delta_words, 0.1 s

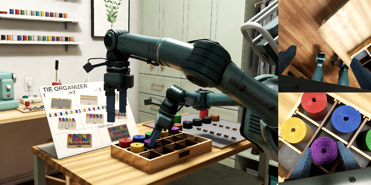R 53 377 1155, -43 90 2, 5 0 100, 50. L -61 201 875, 0 100 0, 21 0 98, 110. Base. Camera 443, 0 16 99, 100 -2 0

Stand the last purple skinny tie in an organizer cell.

R down 1 open 15 L right 0 B500500500
